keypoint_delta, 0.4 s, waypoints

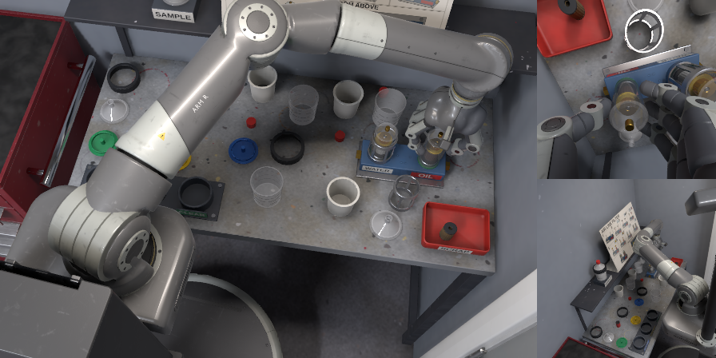R 349 1075 620, -2 100 2, -89 -3 45, 44, tips 0 -32 175, 30 26 177, 0 35 178, -30 26 177. Base. Camera 1199, -1 90 45, 100 1 0

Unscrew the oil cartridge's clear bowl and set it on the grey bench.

R500499502490499514509500483t500510498i500498500m500488498r500498500 B500500500
